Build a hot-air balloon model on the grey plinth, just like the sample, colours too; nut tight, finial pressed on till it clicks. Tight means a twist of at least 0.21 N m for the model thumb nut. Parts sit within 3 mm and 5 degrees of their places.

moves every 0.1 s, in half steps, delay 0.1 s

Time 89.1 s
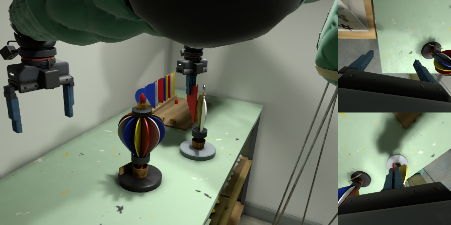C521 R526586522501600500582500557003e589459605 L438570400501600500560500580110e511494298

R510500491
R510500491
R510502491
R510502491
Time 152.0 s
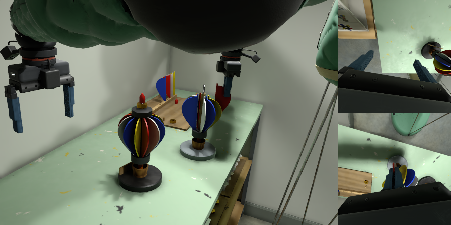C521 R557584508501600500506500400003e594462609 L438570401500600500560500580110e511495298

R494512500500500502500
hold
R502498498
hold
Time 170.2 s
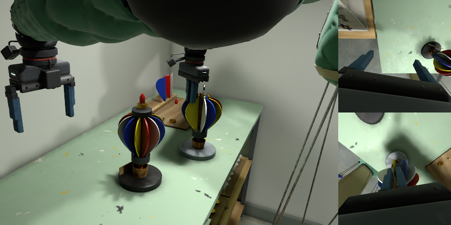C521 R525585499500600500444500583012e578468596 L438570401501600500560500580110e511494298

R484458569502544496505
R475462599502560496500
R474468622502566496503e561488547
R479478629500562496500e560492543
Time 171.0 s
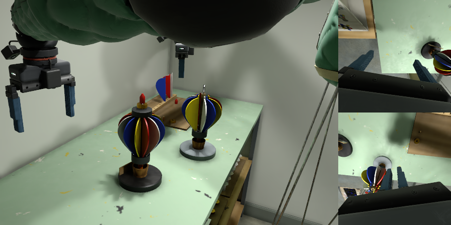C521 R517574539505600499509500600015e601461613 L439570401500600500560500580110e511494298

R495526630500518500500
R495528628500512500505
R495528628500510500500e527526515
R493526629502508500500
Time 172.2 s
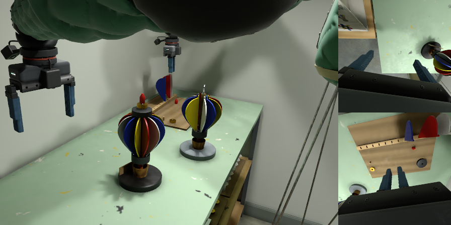C521 R508589624507600497533501594017e618476622 L438570401500600500560500580110e511494298

R483512627e451546475
R481512629502504502500e438550467
R482510621502504502500e432554462
R485510603502504500500
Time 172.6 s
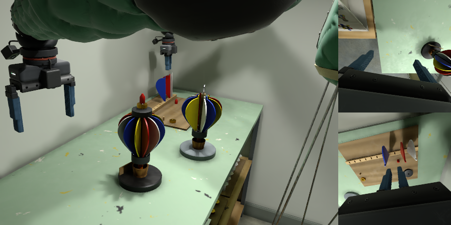C521 R504591648507600497536500593017e613481619 L438570401500600500560500580110e511493298

R490516573
R498530540
R503530514
R504518502
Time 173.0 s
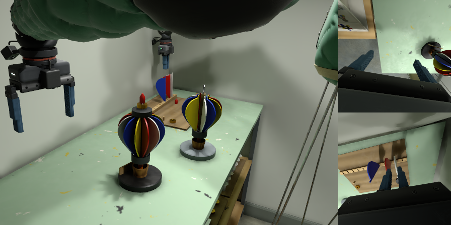C521 R502596664507600497538500592017e604490614 L438570401501600500560500580110e511493298

R502500498500500502500
hold
hold
R506514498
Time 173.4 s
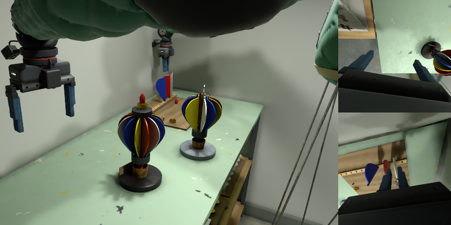C521 R502598664506600497538500592017e604492613 L438570401500600500560500580110e511493298

R506532496
R508542496
R506542498
R508538498
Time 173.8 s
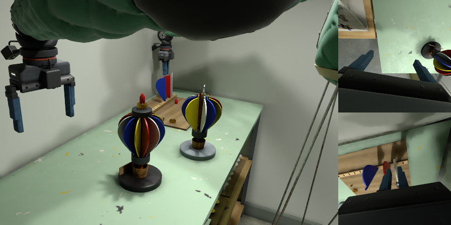C521 R502604664506600497538500592017e603496612 L438570401501600500560500580110e511493298

R508532496
R506516498e462528470
hold
hold
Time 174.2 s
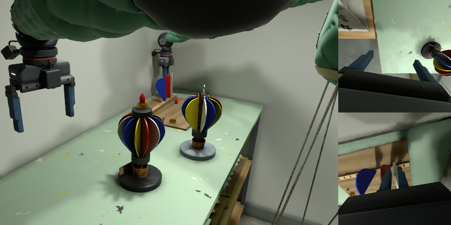C521 R503611663506600497538501592017e601501609 L438570401500600500560500580110e511493298

R504496500500500500483
hold
hold
hold
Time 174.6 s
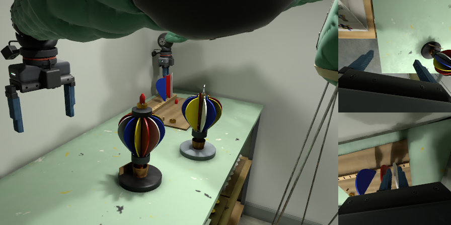C521 R502611663506600497538500592016e600500609 L438570401501600500560500580110e511493298

hold
hold
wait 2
R506494496
hold
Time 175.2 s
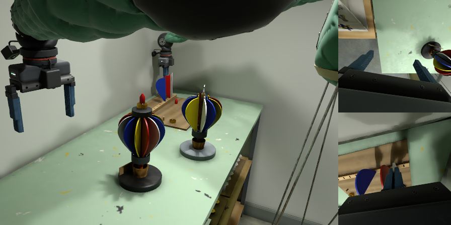C521 R503611664506600497538500593003e600500609 L438570401501600500560500580110e511493298

R504496498500502500500
R504496498
hold
R504494498
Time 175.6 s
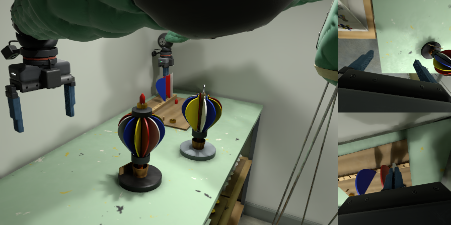C521 R503611663506600498539499592003e601500610 L438570401501600500560500580110e511493298

R504482498
R502468498
R502454500
R502446500498498500500
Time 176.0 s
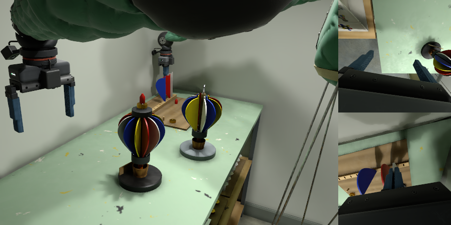C521 R503608663506600498539500592003e602498611 L438570401501600500560500580110e511493298

R508430502498492500500
R520418501500482500500e513458515
R537412478500456502500e544434532
R553412449500432502500
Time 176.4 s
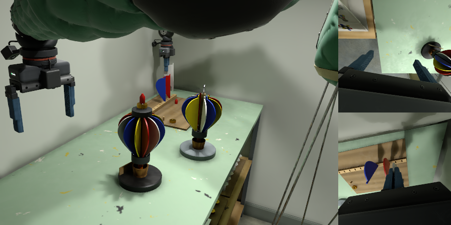C521 R504596663506600498533500594003e607489616 L438570401501600500560500580110e511493298

R560426419498414500500
R561442399498404500500e570454528
R558456385498398500500e559458521
R556466379498398500500e551470515
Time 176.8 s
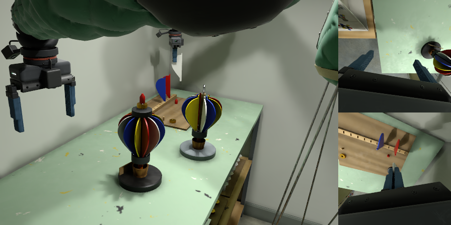C521 R516579645505600502467499594003e631470627 L439570401500600500560500580110e511493298

R552476379498400500500e537478510
R553480375498398500500
R553482371498400500500
R551484371496402498500e516488503
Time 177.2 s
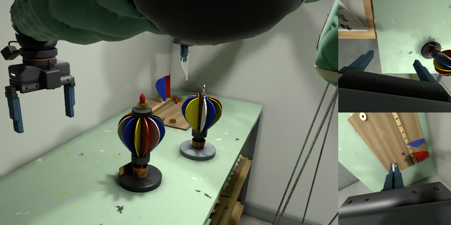C521 R525575624502600504418499557003e640466629 L438570401501600500560499580110e511494298

R551490371496402498500e502490500
R549492369498402500500e500492500
R549494367498402500500e492498498
R547494369498402498500e482494497
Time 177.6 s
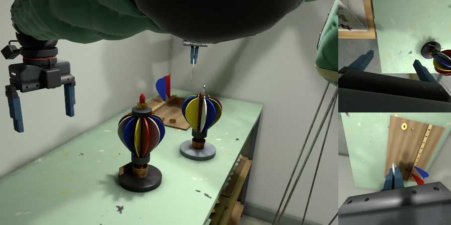C521 R536572594499600504402500482003e645462630 L438570401501600500560500580110e511494298

R545496371498402498500e474496495
R547496371498402498500e464496492
R547498369498404498500e451494489
R543498371498404498500
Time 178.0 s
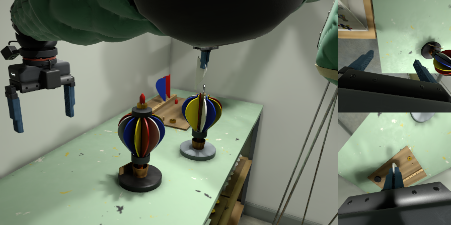C521 R545571567498600502437501423003e640460629 L438570401501600500560500580110e511494298

R543500368498400498500
R541504372498400498500e419496476
R539512368498398498500
R531518372500400498500
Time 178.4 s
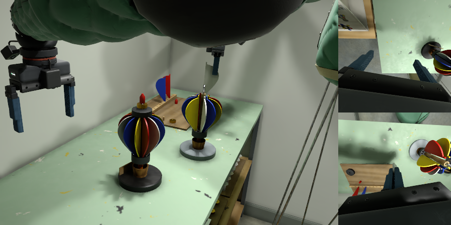C521 R553572543499600500494500400003e630459626 L438570401500600500560500580110e511494298

R513530399500420498500
R498544424500438500500
R485550453498466500500
R483548473
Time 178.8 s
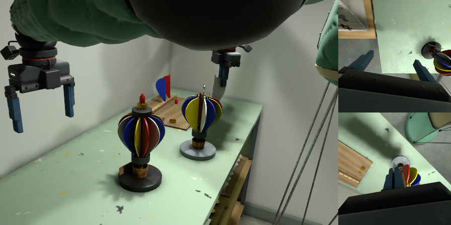C521 R555580520500600500555500416003e606464616 L438570401501600500560500580110e511495298

R487532489
R496516496
hold
hold
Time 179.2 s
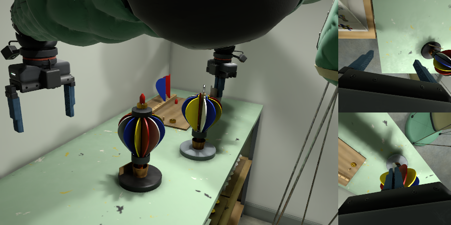C521 R552586517500600499556500417003e603468615 L438570401500600500560500580110e511494298

R502498498
hold
hold
hold
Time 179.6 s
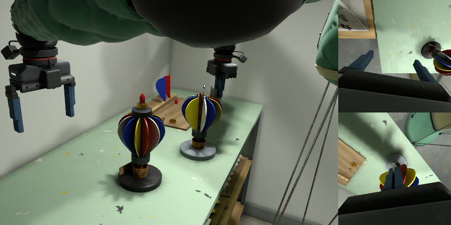C521 R552586517500600500556500417003e602468614 L438570401500600500560500580110e511494298

R504498504
R504498504
hold
hold
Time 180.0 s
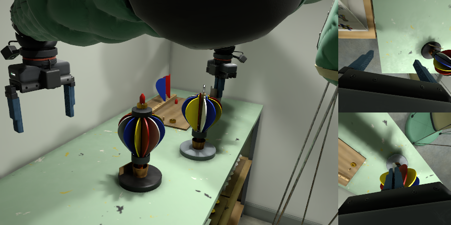C521 R552586518500600499556500417003e603468615 L438570401500600500560500580110e511494298

R502498500
R498500498
R496500496
R494502494e479500487
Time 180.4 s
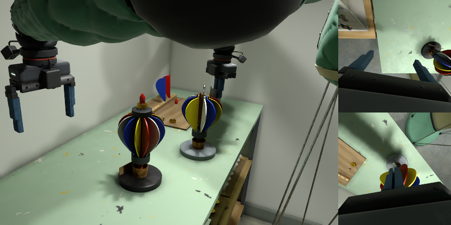C521 R551586517500600499556500417003e602468614 L438570401500600500560500580110e511494298

R494502494
R494500492
R496500492
R496502494
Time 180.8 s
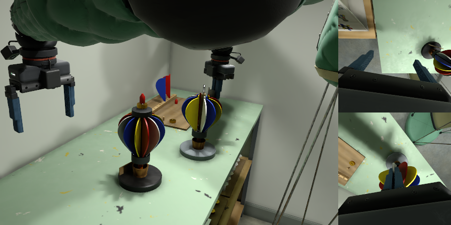C521 R549587516500600499556500417003e600468613 L438570401501600500560500580110e511494298

R496504494
R498504496
R500506498
R502506500
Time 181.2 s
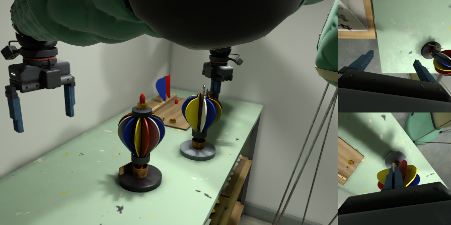C521 R548588515500600499556500417003e598469612 L438570401500600500560500580110e511494298

R504504502
R504504502
R502506500
R502510500
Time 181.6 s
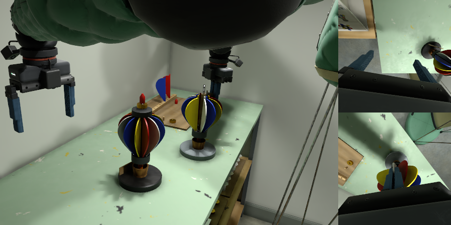C521 R548590515500600499556500417003e598470612 L438570401500600500560500580110e511494298

R502510500
R504510500
R504508500
R504506500
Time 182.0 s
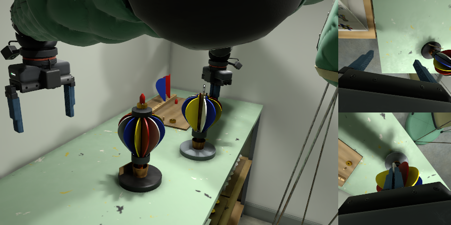C521 R548592515500600500556500417003e597472611 L438570401501600500560500580110e511494298

hold
hold
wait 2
R504498502500500500515
R504498502500498500509
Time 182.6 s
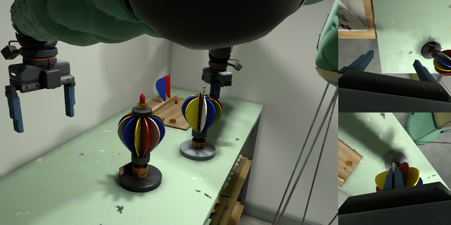C521 R548593515500600499556500417003e597472611 L438570401500600500560500580110e511494298

hold
hold
hold
hold
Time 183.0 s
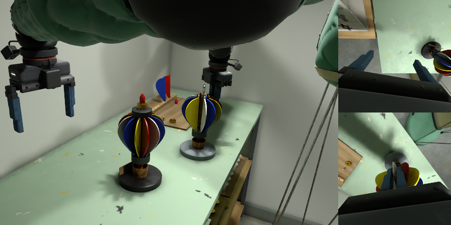C521 R548593515500600499557500418012e597472611 L438570401500600500560500580110e511494298

R502496500
R502480500
R502460500
R502446500
R502442504500504500500
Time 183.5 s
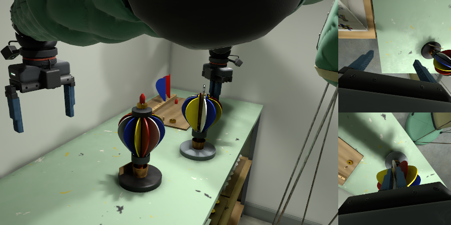C521 R548588515500600499557500418012e598470612 L438570401501600500560500580110e511494298

R495446524500522500500
R485458553500544500500
R475466585500568502500
R466468610500588502500e572494536
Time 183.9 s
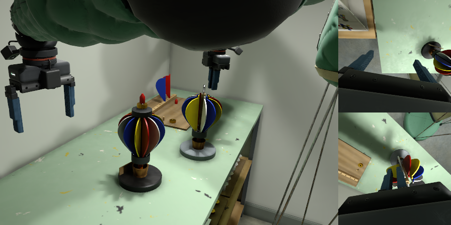C521 R545578522500600500538500407012e604463615 L438570401501600500560500580110e511494298

R464472620500598502500e568496530
R462476622500600502505e559498525
R462482622502600502500e549506519
R461486626502602502500e545506518
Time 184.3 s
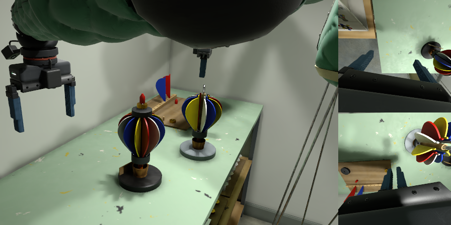C521 R536573550498600501461500408016e623462624 L438570401500600500560500580110e511494298

R463494624502600502500e533512512
R463498628502602500500e525516509
R467506626502600500500e514518505
R467512628502600502500e504520502
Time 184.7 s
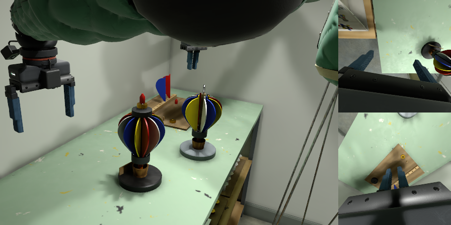C521 R529573573499600502413501450017e630463626 L438570401500600500560500580110e511494298

R465512626502600502500e492518498
R467518626502602500503e486524497
R465522624504602500500e476530493 Le500532508
R465524624504600500497e466532492
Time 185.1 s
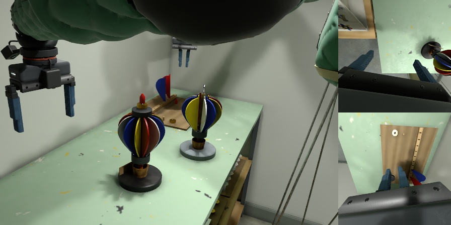C521 R521576599502600503402501521020e632466627 L438570401500600500560500580110e511494298

R464526620502598500500e455532486
R460528620502602500500
R458530616502602500500
R458532614502600500500e430552474
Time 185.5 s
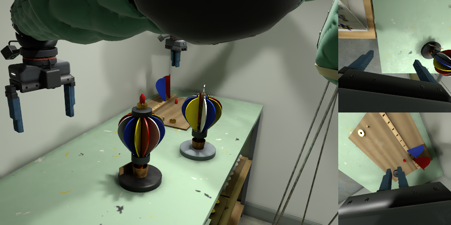C521 R512582624505600502441501580017e627472625 L438570401500600500560500580110e511494298

R456534613502600500500e416550464
R454532609502600498500
R457532596502592498500
R466534578502576500500
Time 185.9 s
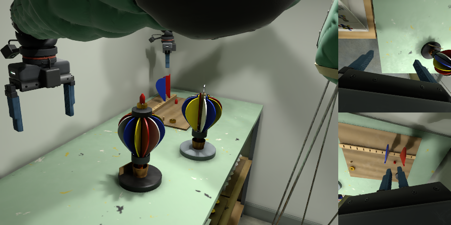C521 R503589648507600498509502600017e614481620 L438570401500600500560500580110e511493298

R481536549502548502500
R495538520502522502500
R504530502e461536474
Re465520480
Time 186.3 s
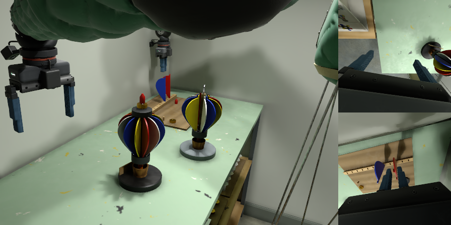C521 R499598657506600496539501592017e605491614 L438570401501600500560500580110e511493298

hold
hold
R502514498
R504532498
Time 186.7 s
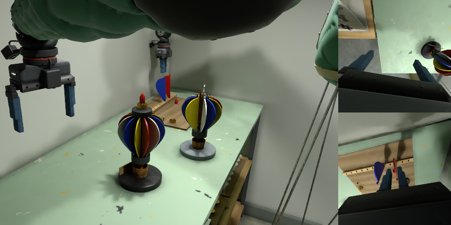C521 R499599657506600497538501592017e604492613 L438570401500600500560500580110e511493298

R506542496
R508542498
R508538498
R508532498
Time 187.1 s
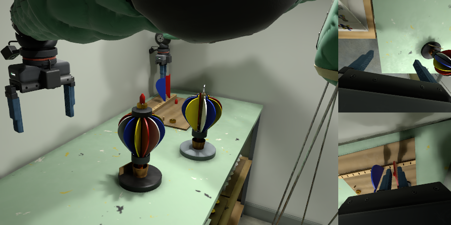C521 R499607656506600497538501592017e602497611 L438570401501600500560500580110e511494298

R506518500
hold
R504498498
R504498498500500500483
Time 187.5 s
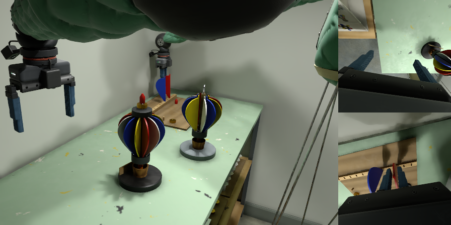C521 R499611656506600497538501592017e602500610 L438570401501600500560500580110e511493298

hold
hold
hold
R504496500
